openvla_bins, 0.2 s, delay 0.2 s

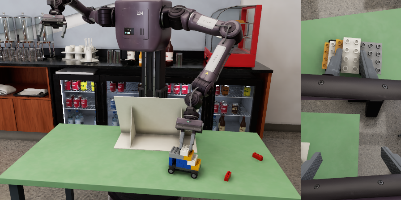R -531 -350 1420, -2 91 -41, -100 -4 -4, 110. L 151 201 1124, -20 95 -26, -94 -11 32, 30. Base. Camera 633, 1 -96 -29

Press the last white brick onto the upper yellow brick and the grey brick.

128 128 128 128 128 128 255 128 128 128 127 128 128 107 128 128 128
